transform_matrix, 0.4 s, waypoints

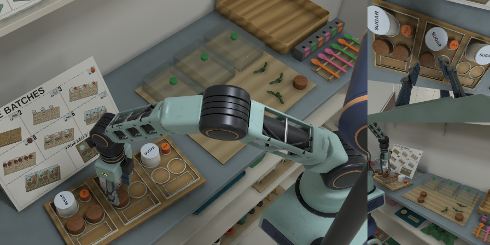R 454 353 81, 0 0 -100, 42 -91 0, 60. Base. Camera -168 673 1251, 46 -42 -79, -67 -74 0
matrix: 0.907 0.421 -0.002 0.454 0.421 -0.907 -0.003 0.353 -0.003 0.002 -1.000 0.081; gripper: 0.060
base: 0.000 0.000 0.000

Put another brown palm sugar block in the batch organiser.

matrix: 0.896 0.444 -0.001 0.456 0.444 -0.896 -0.002 0.203 -0.002 0.001 -1.000 0.111; gripper: 0.064
